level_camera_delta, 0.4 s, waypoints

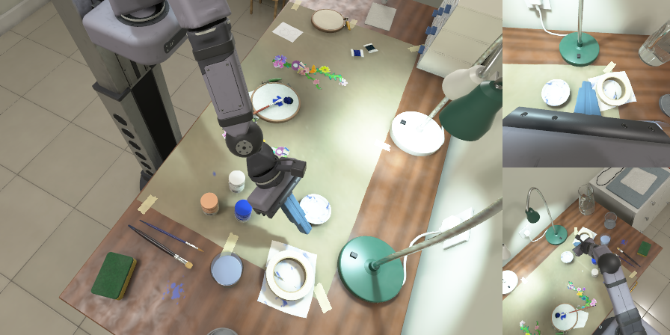R 146 683 214, 52 76 -38, -59 1 -80, 0. Camera 773, 3 88 47, 100 -3 0

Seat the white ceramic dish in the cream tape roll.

R511498547500494500584
